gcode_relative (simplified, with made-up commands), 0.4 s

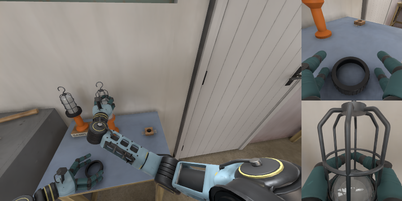R 663 -60 218, 95 -32 -4, -32 -95 1, 0, tips 18 -5 129, 19 7 129, -19 6 128, -19 -6 128. L 442 81 33, 33 -88 -34, -94 -35 0, 93, tips 19 55 131, 19 -55 131, -19 -54 132, -19 54 131. Base. Camera 122 -40 582, 70 -38 -61, -48 -88 0

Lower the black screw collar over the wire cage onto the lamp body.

T1 G91 G1 X-0.9 Y-0.1 Z7.8 A-0.4 B-0.5 C0.0 S0.0
T2 G91 G1 X0.0 Y0.0 Z0.0 A0.0 B0.0 C0.0 S93.5
